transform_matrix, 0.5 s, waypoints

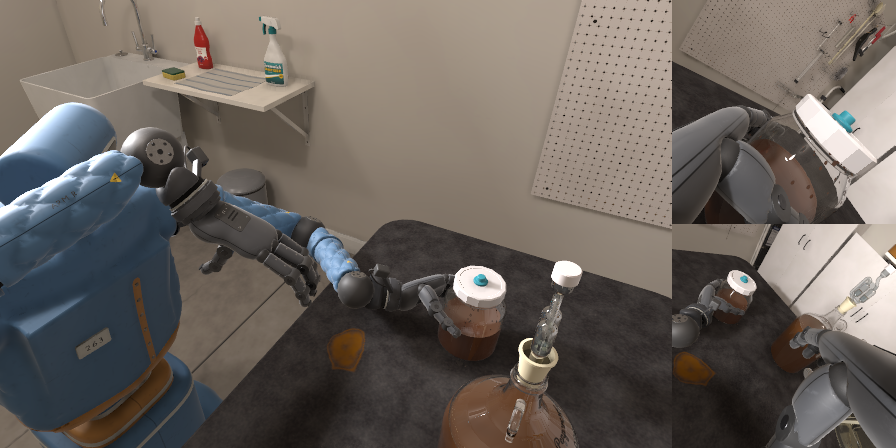R 548 56 288, 1 0 -100, 95 31 1, 96, tips 17 -33 109, 31 126 110, 6 128 111, -20 127 108. L 791 348 89, 97 -16 -18, -17 -99 -1, 96, tips 17 11 122, 30 -112 119, 6 -109 123, -18 -109 121. Camera 901 -296 722, -44 69 -57, 85 52 -2
right matrix: -0.314 0.949 0.006 0.548 0.949 0.314 0.000 0.056 -0.002 0.005 -1.000 0.288; gripper: 0.096; thumb: 0.017 -0.033 0.109; index: 0.031 0.126 0.110; middle: 0.006 0.128 0.111; ring: -0.020 0.127 0.108
left matrix: 0.180 -0.168 0.969 0.791 -0.044 -0.986 -0.163 0.348 0.983 -0.014 -0.185 0.089; gripper: 0.096; thumb: 0.017 0.011 0.122; index: 0.030 -0.112 0.119; middle: 0.006 -0.109 0.123; ring: -0.018 -0.109 0.121

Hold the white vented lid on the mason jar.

right matrix: -0.314 0.949 0.006 0.547 0.950 0.314 0.001 0.055 -0.001 0.006 -1.000 0.288; thumb: 0.017 -0.033 0.110
left matrix: 0.178 -0.169 0.969 0.792 -0.045 -0.986 -0.163 0.347 0.983 -0.015 -0.183 0.082; gripper: 0.089; thumb: 0.018 -0.009 0.124; index: 0.031 -0.092 0.124; middle: 0.005 -0.097 0.125; ring: -0.020 -0.098 0.124
